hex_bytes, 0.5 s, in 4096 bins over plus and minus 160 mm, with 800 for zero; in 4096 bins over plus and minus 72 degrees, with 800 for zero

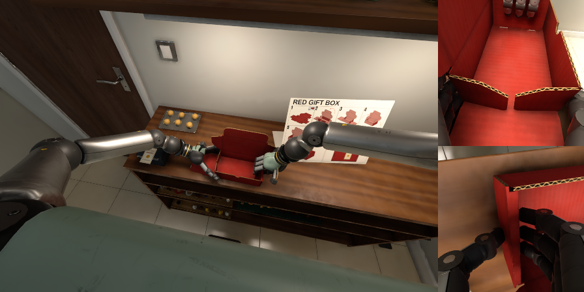R 189 665 328, -28 95 12, -93 -30 21, 12, tips 0 -15 143, 23 16 145, 0 15 146, -23 15 146. L 1 676 372, 89 43 -16, -18 1 -98, 122, tips 0 75 145, 23 -71 147, 0 -65 146, -23 -66 146. Base. Head 11 55. Camera 707, 0 82 57, 100 0 0

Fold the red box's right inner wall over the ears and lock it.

80580B7D97D08047FDFFF8008008008008008008008008008008008008008008008008008000C380080D803800800800800800800800800800800800800800800
